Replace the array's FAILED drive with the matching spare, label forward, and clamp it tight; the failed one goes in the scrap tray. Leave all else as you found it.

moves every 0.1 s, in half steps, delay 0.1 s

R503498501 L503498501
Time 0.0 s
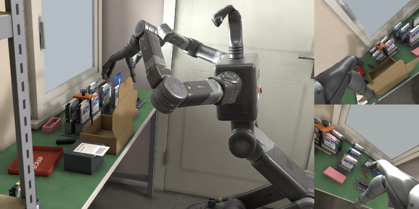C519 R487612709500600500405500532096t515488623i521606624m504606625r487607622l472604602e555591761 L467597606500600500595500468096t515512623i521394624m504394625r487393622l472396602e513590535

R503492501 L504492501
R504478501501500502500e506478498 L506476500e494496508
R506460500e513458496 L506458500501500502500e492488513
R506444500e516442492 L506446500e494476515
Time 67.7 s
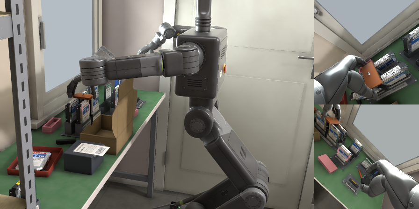C519 R487614731500600500400500502026t515528624i521568625m504569625r487564622l473566610e584571762 L421632648500600500597500477092t515507624i521400625m504399625r487399621l473403606e447580562

R432500411500482500500 L501460496
R429498408501482502500 L505448477
R431498407501482502500 L508442455
R433498409501482502500 L515456425
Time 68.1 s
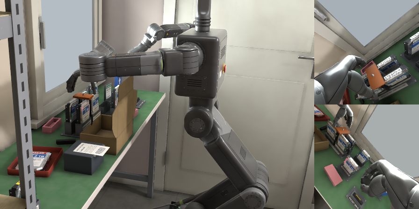C519 R473615714500600500401500489026t515528624i521568625m504569625r487564622l473566610e560565765 L421624647500600500597500477092t515507624i521400625m504399625r487399621l473403606e447576561

R433498409500482500500e380478475 L518474403e529484410
R431498409500484500500e385480465 L522488391e539488398
R431498409501482502500e389486459 L522488389
R431500409501482502500e392490450 L522488391
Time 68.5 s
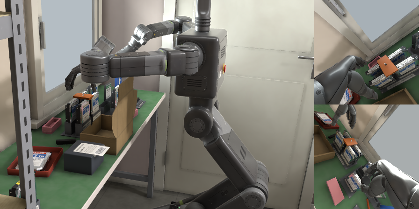C519 R459615696501600500403501477026t515528624i521568625m504569625r487564622l473566610e535560761 L424618630500600500597500478092t515507624i521400625m504399625r487399621l473403606e452572544

R432498411501482502500e399490444 L520488392
R432496411499482503500 L521488394
R433500413498482501500 L523490393
R433498413498484501500 L521488400
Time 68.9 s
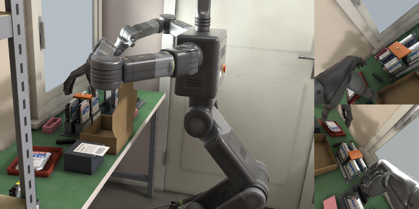C519 R444615678500600500406500465026t515528624i521568625m504569625r487564622l473566610e514558750 L428616607500600500597500477092t515507624i521400625m504399625r487399621l473403606e465571523

R433498413501484502500 L519490411
R433500415501482502500 L515492432
R440502421499484503500 L510494454
R452510438498488501500 L507496478
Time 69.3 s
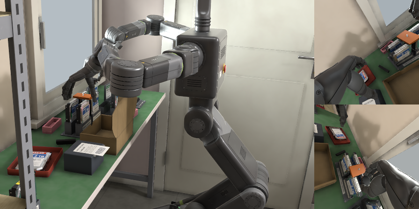C519 R430615660500600501411501454026t515528624i521568625m504569625r487564622l473566610e498560735 L431615589500600500597500477092t515507624i521400625m504399625r487399621l473403606e482570508

R468518460499492503500 L504496494
R483528480501494502500
R494530494
R501520497
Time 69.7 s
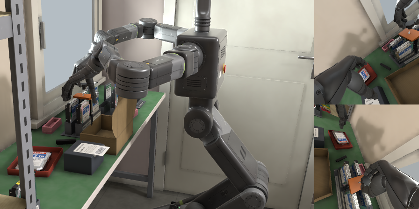C519 R422619650500600500415500448026t515528624i521568625m504569625r487564622l473566610e490563725 L431614586500600500597500477092t515507624i521400625m504399625r487399621l473403606e485570506

R503506501
R503498501498500501500 L503498501
hold
hold
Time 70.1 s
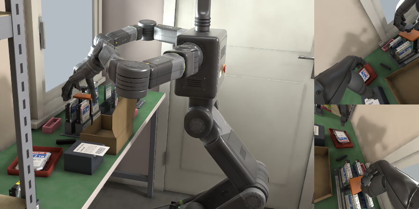C519 R421622649500600500415500447026t515528624i521568625m504569625r487564622l473566610e490565725 L431614586500600500597500477092t515507624i521400625m504399625r487399621l473403606e485570506

R501496502
hold
L504496505
hold
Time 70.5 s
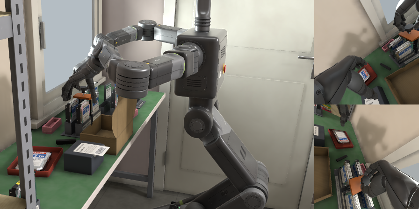C519 R421622650500600500415500447026t515528624i521568625m504569625r487564622l473566610e490565725 L431614586500600500597500477092t515507624i521400625m504399625r487399621l473403606e485570506

hold
hold
R503500503
R504502505
R504506505
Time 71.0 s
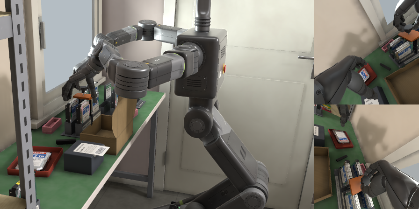C519 R421622650500600500415500447026t515528624i521568625m504569625r487564622l473566610e490565725 L431614586500600500597500477092t515507624i521400625m504399625r487399621l473403606e484570507

R503506503
R503506501
R503506501
hold
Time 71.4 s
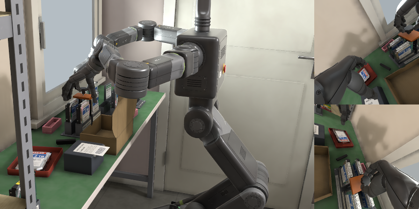C519 R421624650500600500415500447026t515528624i521568625m504569625r487564622l473566610e490566726 L431614586500600500597500477092t515507624i521400625m504399625r487399621l473403606e484570507

hold
hold
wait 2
R503498503
R504498505
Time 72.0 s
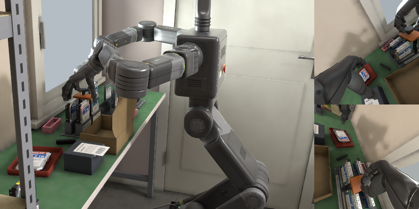C519 R421624650500600500415500447026t515528624i521568625m504569625r487564622l473566610e490566725 L431614586500600500597500477092t515507624i521400625m504399625r487399621l473403606e484570507

hold
hold
R504500505
R504504505
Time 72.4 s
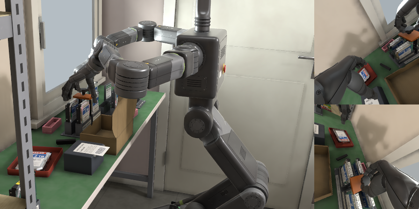C519 R422624650500600500415500447026t515528624i521568625m504569625r487564622l473566610e490566726 L431614586500600500597500477092t515507624i521400625m504399625r487399621l473403606e484570507

R504506505
R504506505502506499500
R504504505502536499500
R502502506502568499500e485496474
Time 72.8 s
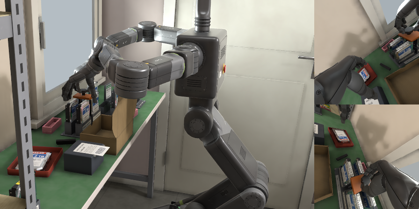C519 R422625650500600500414500450025t516529624i521569625m504570625r487564622l473566610e490566726 L431614586500600500597500477092t515507624i521400625m504399625r487399621l473403606e484570507

R501502504500592500500t500516495m500492497
R501502504500606500500
R499502504502616499500
R499502504502618499500
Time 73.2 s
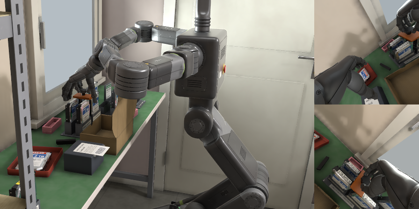C519 R421625650500600499401500512025t516529624i522569625m504570625r487564622l473566610e486565718 L431614586500600500597500477092t515507624i521400625m504399625r487399621l473403606e484570507

R500500506502620499500
R500500506502622499500
R500500506502622499500
R500500506502618499500t499519494m500494498
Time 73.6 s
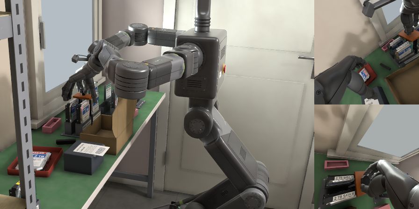C519 R420625650500600499442501581025t516528624i521567625m504568624r487564622l473566610e480567698 L431614586500600500597500477092t515507624i521400625m504399625r487399621l473403606e484570507

R503500508502596499500
R506500506502556499500
hold
R506500506500504500500
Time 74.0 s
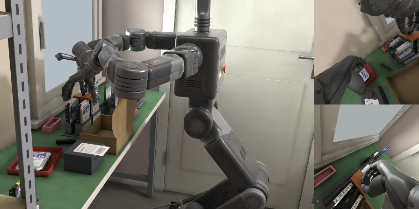C519 R420625650500600500492500600025t515527624i521567625m504568624r487564622l473566610e478570681 L431614586500600500597500477092t515507624i521400625m504399625r487399621l473403606e484570507

hold
Rt501516496i499492498m501496499
R507500508t500506499i500497500m500498500
R506498511t500499500i500501500m500501500
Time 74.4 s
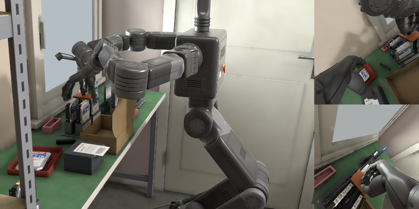C519 R420625650500600499492501600026t515527624i521567625m504568624r487564622l473566610e478570681 L431614586500600500597500477092t515507624i521400625m504399625r487399621l473403606e484570507

R505498515i500501500r500502500l500502500
R505498515t499500500i500502500m500503500r500503500l500503500
R505498515t499501499i500503500m500503500r500503500l500503500
R501498515t498499499i500506500m500506500r500506500l500506500
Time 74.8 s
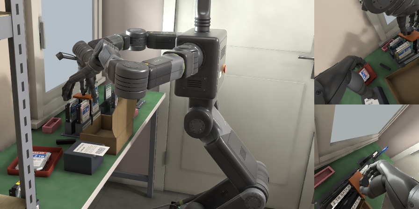C519 R421625652500600499492501600035t516520625i522568625m504570624r487566622l473569610e478570682 L431614586500600500597500477092t515507624i521400625m504399625r487399621l473403606e484570507

R487498519502490499500t498498499i500507500m500506500r500510500l500510500
R470498523503478501500m500504501
R466498531501472502500
R470496537501472502500t501508500
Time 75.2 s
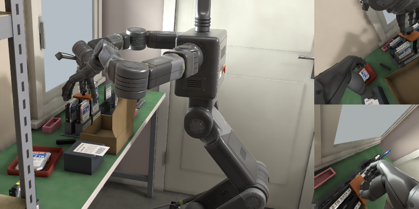C519 R417625654500600500483500599051t513510624i522576625m504576625r487576622l473578610e478570684 L431614586500600500597500477092t515507624i521400625m504399625r487399621l473403606e484570507

R488498544500472500500t500511500
R505498547500470500500t497513499
R526498533500470500500t494512499
R541498514500468500500t491507499
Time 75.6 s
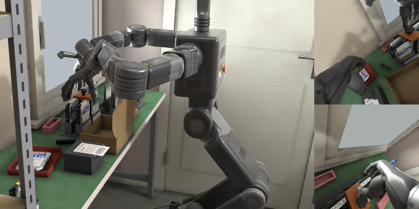C519 R415625662500600500465500594042t518519624i522576625m504576625r487577622l473579610e479568693 L431614586500600500597500477092t515507624i521400625m504399625r487399621l473403606e484570507

R539496489500468500500t497500500
R528498471502470499500t500496501
R512500460500472500500t502495501
R499500458500470500500e499504490
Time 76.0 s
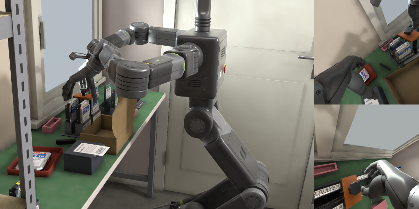C519 R421625659500600500445500584041t513521624i522576625m504576625r487577622l473579610e481566702 L431614586500600500597500477092t515507624i521400625m504399625r487399621l473403606e484570507

R485498461500470500500t503496500e497516484
R470498468500472500500t506497500e496524482
R458498481498472501500t507500500e496518487
R454498496499472503500t507504500e499500498
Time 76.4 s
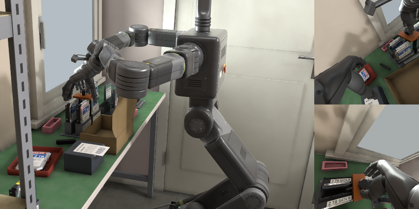C519 R418625652501600501429500571049t512512624i522576625m504576625r487577622l473579610e480568700 L432614586500600500597500477092t515507624i521400625m504399625r487399621l473403606e484570507

R457496517499472503500t505507500e502490512
R467496532501472502500t502508500
R487498542500472500500t499509500
R507498544500472500500t495507500
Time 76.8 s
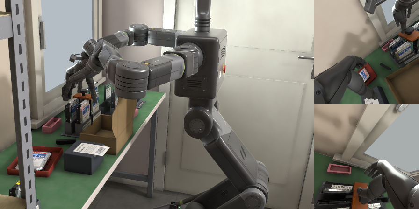C519 R410625654500600500416500555045t523516624i522576625m504576625r487577622l473579610e480568702 L431614586500600500597500477092t515507624i521400625m504399625r487399621l473403606e484570507

R525500531500470500500t492503500
R541500514500470500500t492498500
R541498490500470500500t493495500
R536498475500470500500t496493500
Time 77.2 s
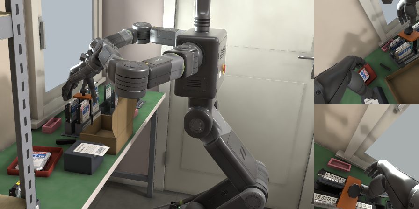C519 R415625659500600500407500537037t515524624i522576625m504576625r487577622l473579610e484567713 L431614587500600500597500477092t515507624i521400625m504399625r487399621l473403606e484570507

R521498463500470500500t499495500
R511498456498472501500t502496501
R492498458498472501500
R479498463500472500500t505500500
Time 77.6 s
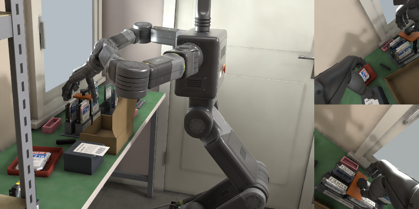C519 R418625651500600500401500517046t511515624i522576625m504576625r487577622l473579610e485566715 L431614586500600500597500477092t515507624i521400625m504399625r487399621l473403606e484570507

R466498475500472500500t506503500
R459498491498472501500t505507500
R460498512498472501500t502510500
R468498530501472502500t499510499
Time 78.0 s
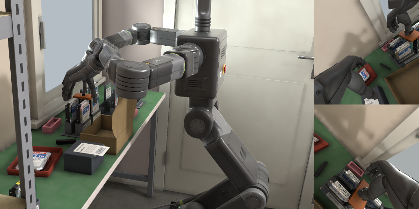C519 R412625645500600500400500496050t520511625i522576625m504576625r487577622l473579610e483568711 L432614586500600500597500477092t515507624i521400625m504399625r487399621l473403606e484570507

R487498542501472502500t495508499
R507500546501470502500t492503499
R529502535500470500500t491498500
R542502519500470500500t493494501
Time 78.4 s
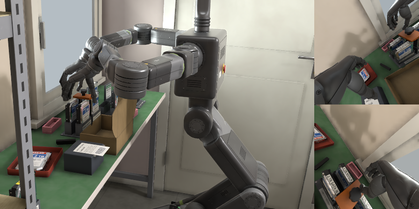C519 R409625652499600500403499476035t517526623i522576625m504576625r487577622l473579610e485569717 L431614586500600500597500477092t515507624i521400625m504399625r487399621l473403606e484570507

R547500497500472500500t496492501
R542498481500472500500t499493501
R529498467500472500500t502496501
R519498464500472500500t504498501
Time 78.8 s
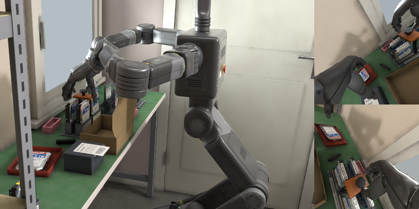C519 R418626651500600500410500457044t511518624i522576625m504576625r487577622l473579610e489569723 L431614586500600500597500477092t515507624i521400625m504399625r487399621l473403606e484570507

R520498489499482498500t505500500
R522498520499492498500
R517498530t503503500
Rt500501500
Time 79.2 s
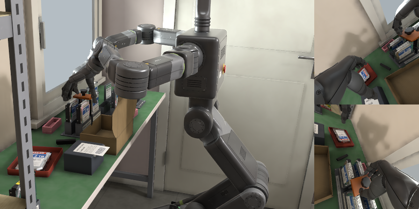C519 R421626650500600500415500447045t515516624i522576625m504576625r487577622l473579610e489570724 L431614586500600500597500477092t515507624i521400625m504399625r487399621l473403606e484570507

hold
hold
hold
hold
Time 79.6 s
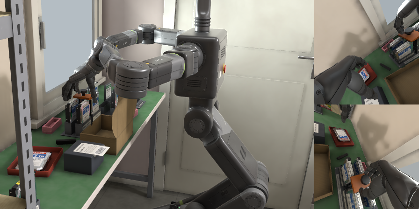C519 R422626651500600500415500447044t515517625i522576625m504576625r487577622l473579610e490570726 L431614586500600500597500477092t515507624i521400625m504399625r487399621l473403606e484570507

R501496502t500505500i499495500m500495500r500494500l500497499
R500496500t500511500i499490500m500489500r500489500l500492499
Rt500512500i500488500m500488500r500487500l500489500
Rt500502500i500499500m500499500r500496500l500494500
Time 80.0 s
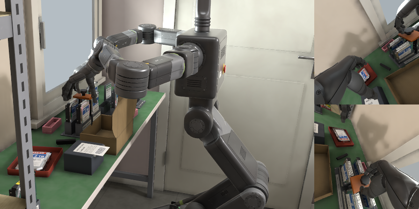C519 R421625650500600500415500448032t515524625i521571626m504570626r487569622l473573609e490570726 L431614586500600500597500477092t515507624i521400625m504399625r487399621l473403606e484570507

Rt501508497i500495498m501499498
R505500503501506502500t503528489i499486495m501494496
R504500501500536500500t505542478i499475491m501488495e495510491
R502498499500570500500t505541478i499474490m500487495
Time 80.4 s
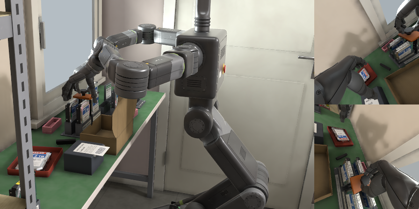C519 R421626651500600500413500451026t515529623i521570625m504569625r487567622l473569609e490569726 L431614586500600500597500477092t515507624i521400625m504399625r487399621l473403606e484570507

R499498498500594500500t506542477i499470489m500483494r500497500l500498500
R497496499501604502500r500496500l500496500
R497496499501608502500
R496498499500610500500m501485495
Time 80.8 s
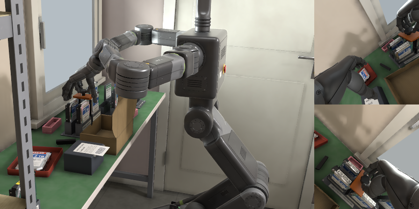C519 R422626650500600500401500513024t514530623i523569625m503568625r487564622l472566609e486570718 L432614586500600500597500477092t515507624i521400625m504399625r487399621l473403606e484570507

R496498499500610500500
R494496502500610500500t509542478i497473490m502486495
R495496504502608499500t511541479i497474490
R495496504502610499500t511539480i497476491m501487495e489522387
